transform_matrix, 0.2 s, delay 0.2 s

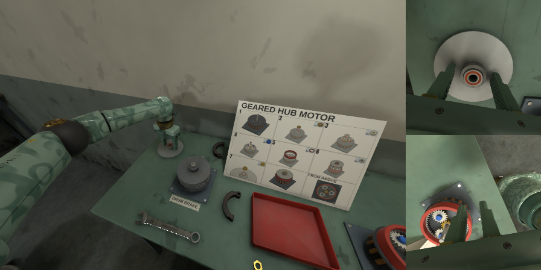R 205 -483 155, -1 -1 -100, -91 41 0, 21. L 613 251 24, 0 1 -100, -32 -95 -1, 57. Base. Camera 174 14 484, 76 13 -64, 17 -99 0
right matrix: -0.411 -0.911 -0.005 0.205 -0.911 0.411 -0.010 -0.483 0.012 0.000 -1.000 0.155; gripper: 0.021
left matrix: 0.947 -0.320 0.000 0.613 -0.320 -0.947 0.012 0.251 -0.004 -0.011 -1.000 0.024; gripper: 0.057
base: 0.000 0.000 0.000

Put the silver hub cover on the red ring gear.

left gripper: 0.029
